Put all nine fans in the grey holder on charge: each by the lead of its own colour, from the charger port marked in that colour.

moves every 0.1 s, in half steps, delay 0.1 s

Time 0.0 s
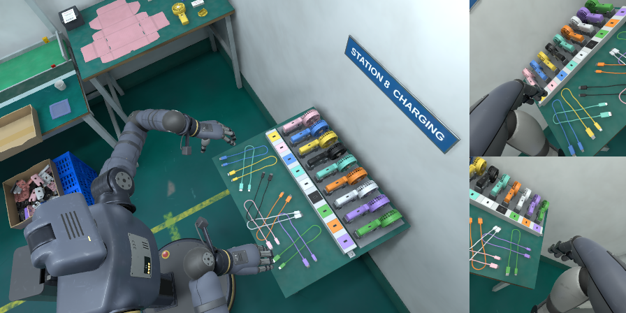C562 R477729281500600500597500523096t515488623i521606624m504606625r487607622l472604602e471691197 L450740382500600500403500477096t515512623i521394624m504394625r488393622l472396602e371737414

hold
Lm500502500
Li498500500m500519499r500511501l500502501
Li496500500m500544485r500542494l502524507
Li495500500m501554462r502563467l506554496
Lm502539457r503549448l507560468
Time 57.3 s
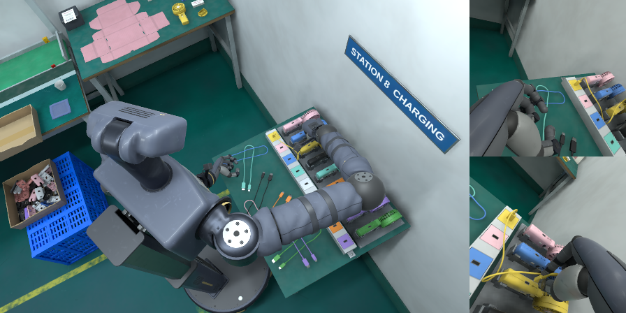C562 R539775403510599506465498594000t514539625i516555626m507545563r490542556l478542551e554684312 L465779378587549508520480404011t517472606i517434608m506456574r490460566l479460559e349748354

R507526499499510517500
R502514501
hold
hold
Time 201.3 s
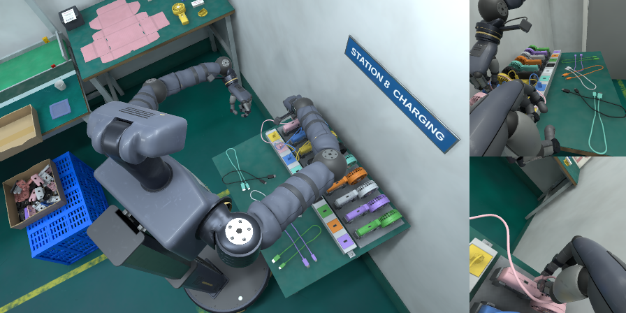C562 R524774433517598507461500592000t515537625i516553626m507545562r490542556l478541551e538696336 L467767432486584448418520554011t517471606i517434608m506456574r490460566l478461560e392714432

hold
hold
hold
hold
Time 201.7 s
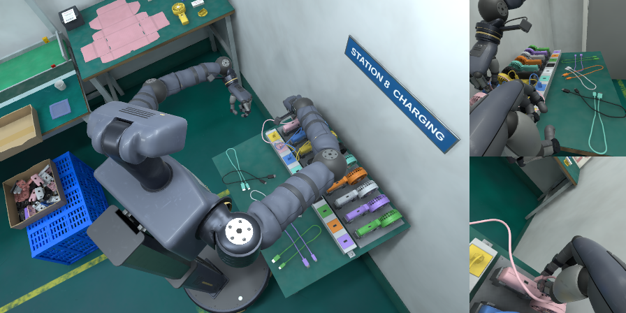C562 R524774433517598507461500592000t515537625i516553626m507545562r490542556l478541551e538696336 L467767432486584448418520554011t517471606i517434608m506456574r490460566l478461560e392714432

R503512499502504510500
R504526495505506515500
R506528496504506512500
R503520499
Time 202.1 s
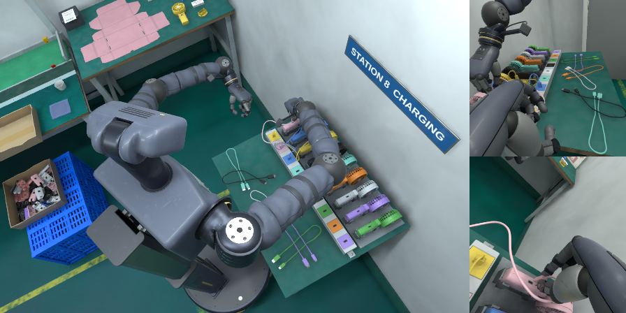C562 R524778433510599508464496593000t515537625i516553626m507545562r490542556l478541551e538700334 L467767432486584448418520554011t517471606i517434608m506456574r490460566l478461560e392714432

R500512500501500503500
hold
hold
hold
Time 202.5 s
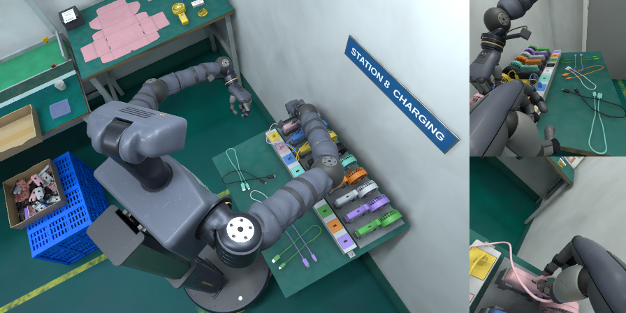C562 R524780433508599509465495593000t515537625i516553626m507545562r490542556l478541551e537703334 L467767432486584448418520554011t517471606i517434608m506456574r490460566l478461560e392714432

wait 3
R500502500
R500504500
R499506502
R501508503
R502508501
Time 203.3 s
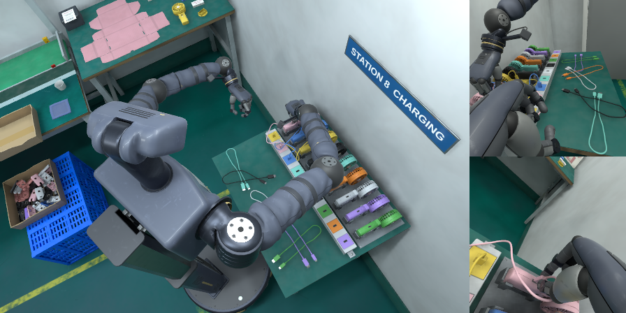C562 R524781433508599509465495593000t515537625i516553626m507545562r490542556l478541551e536704334 L467767432486584448418520554011t517471606i517434608m506456574r490460566l478461560e392714432

R501508498
hold
hold
R501506498500502500500t502516495i503483494r500501500
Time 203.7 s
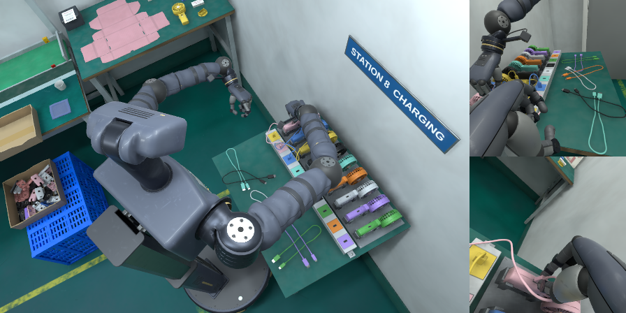C562 R524781433508599509465494593000t515537625i516554626m507545562r490542556l478541551e536704334 L467767432486584448418520554011t517471606i517434608m506456574r490460566l478461560e392714432

Rt502522491i504477490m500500501
R501508498500504500500t503523491i505476489
R502510496i504476489
R500512496
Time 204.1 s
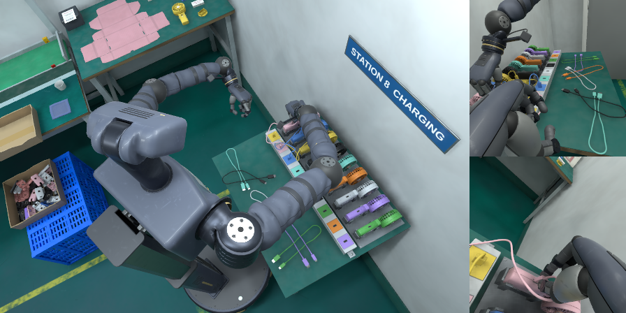C562 R524782433508599509467494594000t514538625i517553626m507545563r490543556l478541551e536704334 L467767432486584448418520554011t517471606i517434608m506456574r490460566l478461560e392714432

R502514494498500499500
hold
R502514496
hold
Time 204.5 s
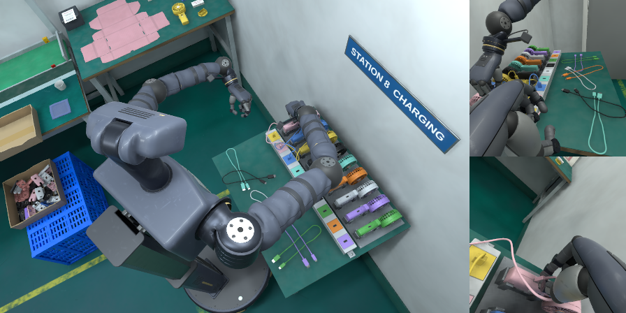C562 R525782433508599509467494594000t514538624i517553626m507545563r490543556l478541551e536704334 L467767432486584448418520554011t517471606i517434608m506456574r490460566l478461560e392714432

hold
R500512496498506499500t505527489i505472487m500500499e500490504
R500512496498512499500t506533484i507466481
R500516494498514499500t506534483i507465480
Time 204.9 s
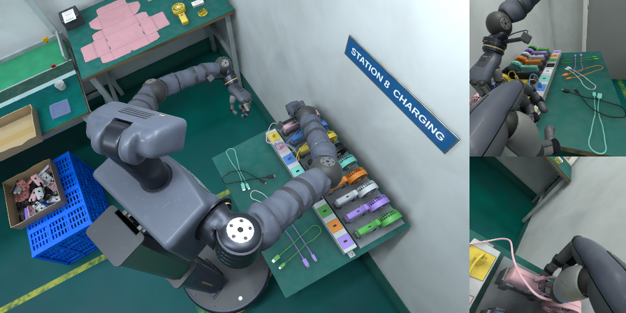C562 R525782433509599509469494595000t513538624i517553626m507545563r490543556l478541551e536703334 L467767432486584448418520554011t517471606i517434608m506456574r490460566l478461560e392714432

R500520494498512499500
R501522492l500501500
R502526490497502501500i507465480
R502530490
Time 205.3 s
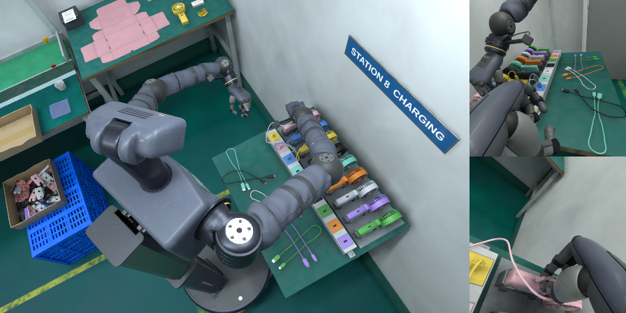C562 R524782433510599509476494597000t511538624i516553626m507545562r490543556l478542551e536701335 L467767432486584448418520554011t517471606i517434608m506456574r490460566l478461560e392714432

R502530490
R502530490
hold
hold
